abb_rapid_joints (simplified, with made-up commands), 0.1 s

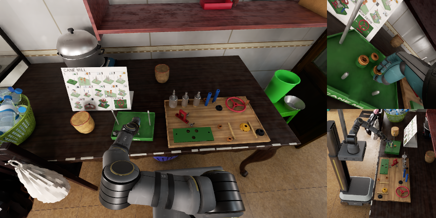R joints -88 73 -51 98 15 11 72, 471 284 797, 16 0 -99, 96 -23 16, 16, tips 13 24 104, 18 53 104, 4 53 103. Torso joints 578. Base. Camera 11 153 1543, 61 -4 -79, -7 -100 0
MoveAbsJ [-88.3,73.0,-51.1,98.0,14.6,10.7,71.9], v10, fine, tool0;
g_MoveTo 15.8;
Set_thumb [12.9,24.5,104.4];
Set_index [17.7,52.9,104.1];
Set_middle [3.6,52.9,103.4];
Set_torso [577.7];
Set_base [0.0,0.0,0.0];

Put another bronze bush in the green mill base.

MoveAbsJ [-87.6,71.7,-50.5,98.3,14.2,11.1,70.9], v60, fine, tool0;
g_MoveTo 20.6;
Set_thumb [13.0,23.8,104.0];
Set_index [18.6,58.8,106.1];
Set_middle [3.4,56.0,106.5];
Set_torso [576.6];
Set_base [0.1,0.1,0.0];
